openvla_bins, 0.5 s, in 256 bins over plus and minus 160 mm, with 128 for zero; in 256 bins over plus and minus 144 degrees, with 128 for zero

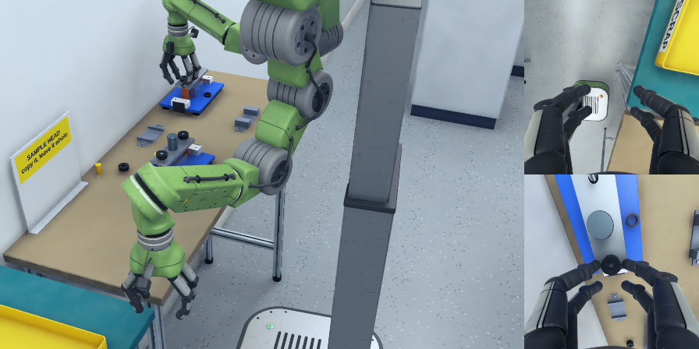R -246 -289 1901, -2 82 57, 87 29 -39, 29, tips 18 -23 146, 18 23 147, -18 22 147, -18 -22 146. L -182 234 1145, -2 82 57, -99 -11 13, 60, tips 18 38 147, 18 -38 147, -18 -38 147, -18 38 147. Base. Camera 1836, 2 -82 -57

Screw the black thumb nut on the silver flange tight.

127 128 128 128 129 128 16 128 137 125 128 116 124 128 116 124 128 140 124 128 128 128 128 128 128 122 128 128 128 128 128 128 128 128 128 128 128 128 128 128 128
